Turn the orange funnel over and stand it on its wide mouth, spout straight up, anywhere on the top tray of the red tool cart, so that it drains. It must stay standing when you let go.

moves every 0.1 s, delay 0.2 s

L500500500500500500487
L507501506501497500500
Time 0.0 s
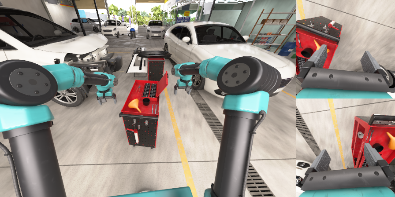C538 R568615405500600500400500490094 L429623387500600500400500491094

L518502515502493501481
L528505522502491501500
L534508527503489501484
L537512530503488501500
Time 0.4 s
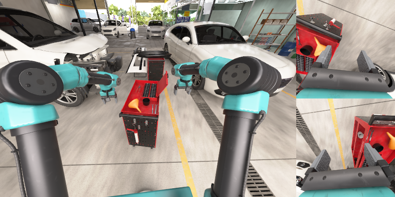C538 R568615405500600500400500490094 L436624393499600502402499483069

L538515530503488501484
L538519530503488502500
L537520529503488502500
L535523528503489501500
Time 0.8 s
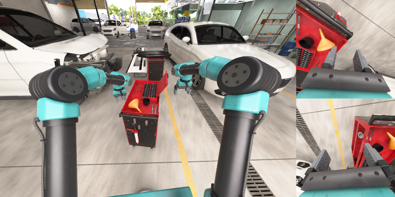C538 R568615405500600500400500490094 L452631406496600506407498465044

L534524527504489501500
L534528528504489501500
L533529526503489501500
L530532525503489501500
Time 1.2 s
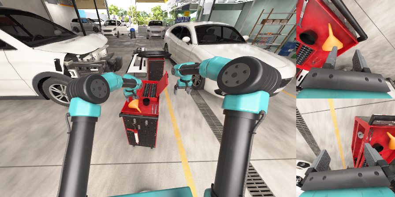C538 R568615405500600500400500490094 L468641419492599510414498449044

L526532522503489501500
L519532518503489501500
L513531513503491501500
L506521507502494501500
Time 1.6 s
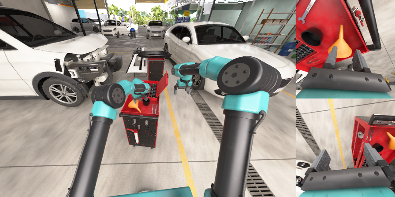C538 R568615405500600500400500490094 L479656429489599512424499435044

L502509503
hold
hold
L499501500
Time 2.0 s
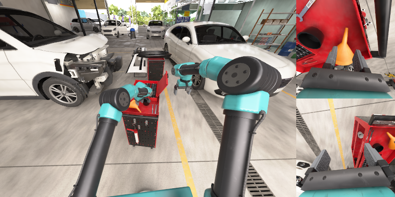C538 R568615405500600500400500490094 L481661431487598513428500431044

L499511501
L498524503
L497533504
L496537505
L496537504
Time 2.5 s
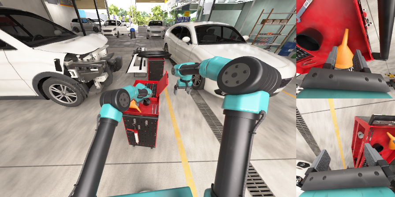C538 R568615405500600500400500490094 L480668432487598513428499431044

L497534504
L498528503
L498524502501500500496
L498517501
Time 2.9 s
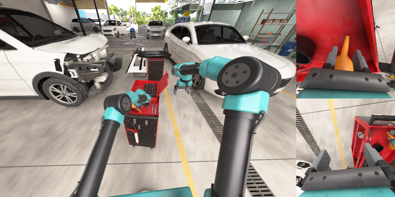C538 R568615405500600500400500490094 L479682433487598513428499431044

L499512501500500500496
L499505501500500500496
L500502500
L500500500500500500496
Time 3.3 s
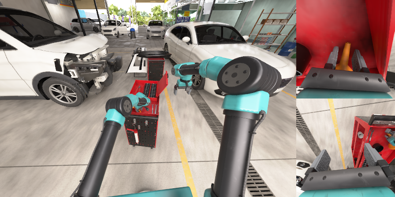C538 R568615405500600500400500490094 L478691434487598513428500431036

hold
L500500500500500500496
hold
L500500500500500500496
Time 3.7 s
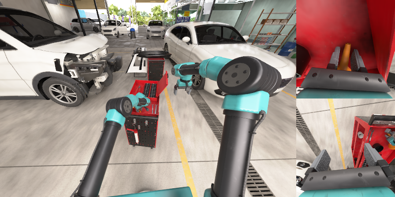C538 R568615405500600500400500490094 L478691434487598513428500431028

hold
L500500500500500500496
hold
L500500500500500500496
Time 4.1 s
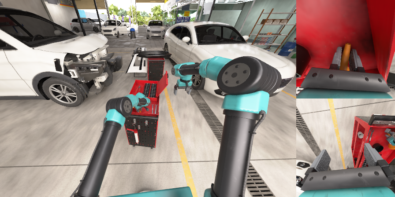C538 R568615405500600500400500490094 L478691434487598513428500431021

hold
L500500500500500500496
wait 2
L501489500500500499500
L501478500499499497500
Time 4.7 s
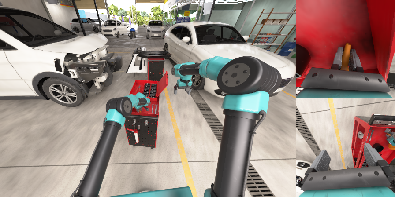C538 R568615405500600500400500490094 L478691434487598513428500431020

L501471500497497493500
L502470499496495489500
L504470500495494486500
L504472500494493485500
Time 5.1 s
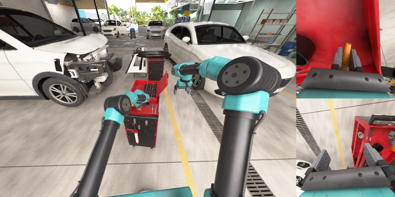C538 R568615405500600500400500490094 L478681434494599510430503428020

L505477501494493484500
L505479502494493484500
L505484501493493484500
L505486501494492484500
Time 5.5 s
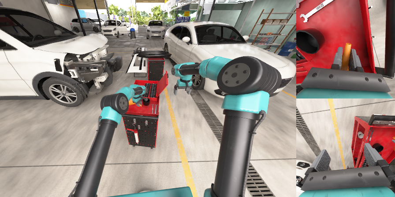C538 R568615405500600500400500490094 L481669434520598501442513420020

L506488502494492484500
L506488502494493484500
L506491502494493484500
L506492503494492484500
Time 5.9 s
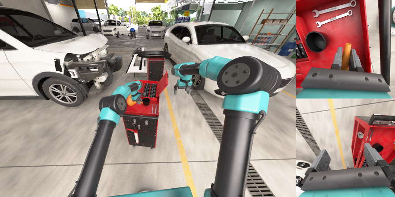C538 R568615405500600500400500490094 L483663435543590496455518412020

L506492503494492484500
L505492502494493484500
L506494502494493484500
L505495503494493484500
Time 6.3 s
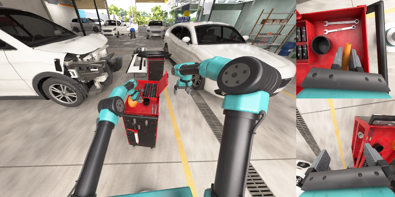C538 R568615405500600500400500490094 L486659436564576495470519406020

L504495503494493483500
L505495503494493483500
L505496503494492484500
L505496503494492484500
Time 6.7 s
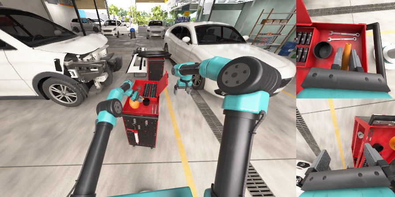C538 R568615405500600500400500490094 L488657437582557497485515402020

L503496503494493484500
L503498503494493484500
L503498502495493485500
L501499502495493486500
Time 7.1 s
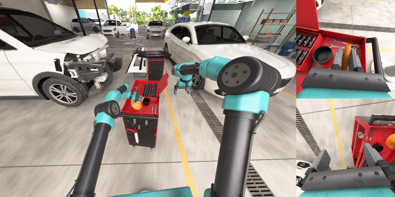C538 R568615405500600500400500490094 L491656438593536502499508400020

L501499502496494488500
L501500501497496491500
L500501500498498495500
hold
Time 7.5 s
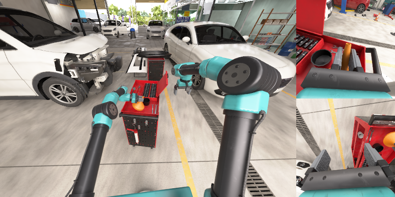C538 R568615405500600500400500490094 L491655439598519509509501400020

hold
hold
L499506500500500500508
L498513499
L494516499
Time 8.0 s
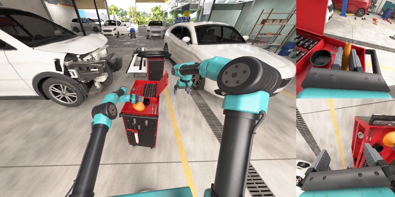C538 R568615405500600500400500490094 L491656439598517509509500400020

L489514499
L484512499
L482510498
L482509498
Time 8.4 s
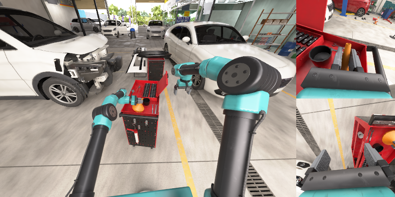C538 R568615405500600500400500490094 L487662439598517509509500400021

L483509498
L483508498
L485506499
L489505499
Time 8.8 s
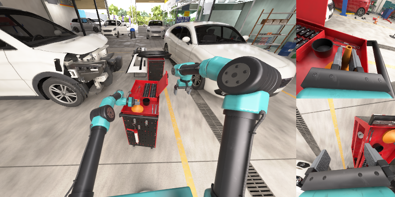C538 R568615405500600500400500490094 L479666438598517509509500400020

L491504499
L495503500500500500508
hold
hold
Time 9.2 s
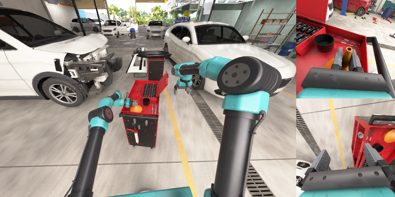C538 R568615405500600500400500490094 L475668437598517509509500400020

hold
hold
hold
L500501500500500500523
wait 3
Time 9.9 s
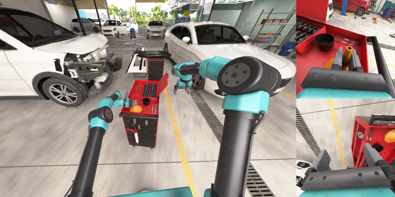C538 R568615405500600500400500490094 L475668437598517509509500400028

hold
hold
L500495500500500500510
L500486500
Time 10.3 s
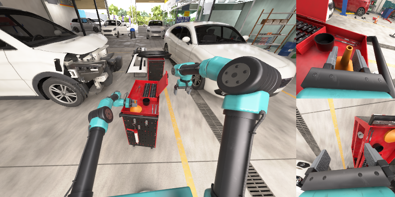C538 R568615405500600500400500490094 L475668437598517509509500400042

L498476500500500500515
L494470499
L488466499500500500519
L481463498
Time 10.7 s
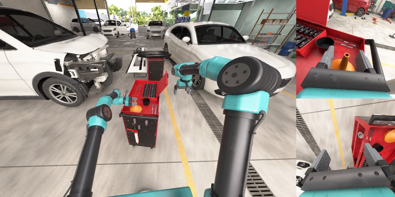C538 R568615405500600500400500490094 L474659437598517509509500400066

L476465498500500500519
L471469498
L471475497
L473481497
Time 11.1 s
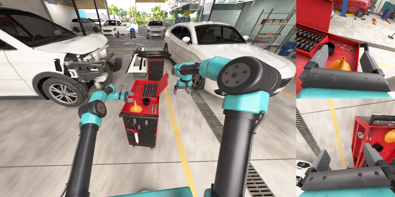C538 R568615405500600500400500490094 L463644436598517509510500400094

L480488498
hold
L499499500
hold
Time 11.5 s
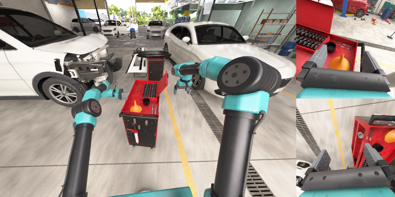C538 R568615405500600500400500490094 L455638435598517509509500400094

hold
hold
hold
hold
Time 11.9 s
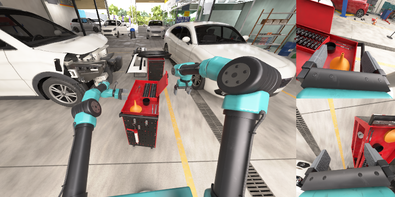C538 R568615405500600500400500490094 L455638435598517509509500400094

hold
hold
hold
hold
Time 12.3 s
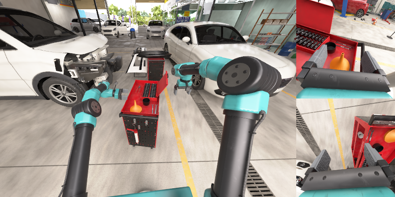C538 R568615405500600500400500490094 L455638435598517509509500400094

done
